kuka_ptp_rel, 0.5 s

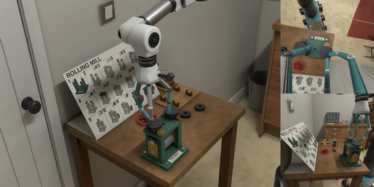R joints 89 13 -102 77 -84 75 -163, 512 91 206, -5 7 -100, 69 73 2, 49, tips 0 -67 199, 11 6 199, -11 6 200. Torso joints 533. Base. Camera 198 1083 972, 28 -79 -54, -95 -30 -6

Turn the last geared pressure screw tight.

PTP_REL {A1 0.67, A2 -0.56, A3 -0.61, A4 1.48, A5 -1.50, A6 0.40, A7 -0.73}
GRIP(48.9)
SET_middle({middle_x -0.1, middle_y 1.1, middle_z 0.0})
